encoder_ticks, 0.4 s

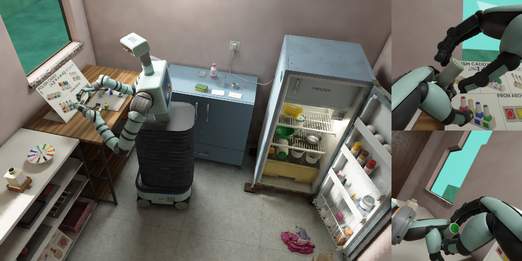R joints 38 14 -23 117 51 -62 35, 504 49 984, 27 66 -70, 67 39 63, 33, tips 12 16 104, 20 62 105, 6 62 105. L joints 28 25 -26 113 21 -33 74, 545 28 933, 39 -81 -45, -85 -13 -51, 3, tips 12 -14 104, 17 -30 60, 5 -29 58. Torso joints 206. Base. Camera -283 1532 2125, 2 -74 -67, -100 -6 3
2478,2202,1792,3381,2624,1344,2451,33,12,16,104,20,62,105,6,62,105,2363,2329,1752,3336,2291,1669,2892,3,12,-14,104,17,-30,60,5,-29,58,206,0,0,2048

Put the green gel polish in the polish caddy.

2400,2178,1793,3369,2549,1501,2723,33,12,16,104,20,63,105,6,62,105,2363,2330,1753,3337,2292,1667,2892,4,12,-15,105,17,-31,58,5,-32,55,205,0,0,2048
